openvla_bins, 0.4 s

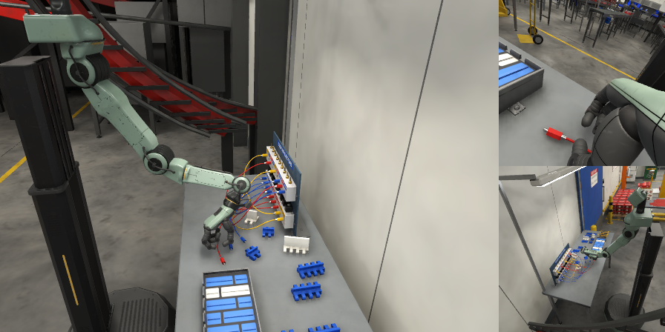R -117 322 1306, 10 98 15, -94 14 -32, 11, tips 22 35 129, 24 78 130, 7 52 90, -13 48 80. Base. Camera 885, 1 -90 -43

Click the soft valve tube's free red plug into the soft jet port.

130 136 124 128 127 127 25 128 128 128 128 128 128 128 128 128 128 128 128 128 128 128
